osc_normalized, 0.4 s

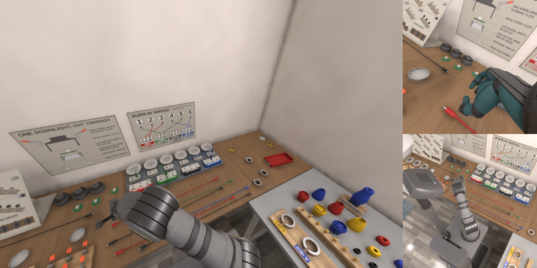R 479 381 76, 4 41 -91, 98 14 10, 11, tips 14 23 91, 14 56 91, 6 37 62. Base. Camera 20 123 757, 75 -34 -57, -42 -91 0

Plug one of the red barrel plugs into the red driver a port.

[-0.057, 0.027, -0.227, 0.136, 0.098, -0.083, 0.71, 0.000, 0.000, 0.000, 0.000, 0.000, 0.000, 0.000, 0.000, 0.000, 0.000, 0.000, 0.000]
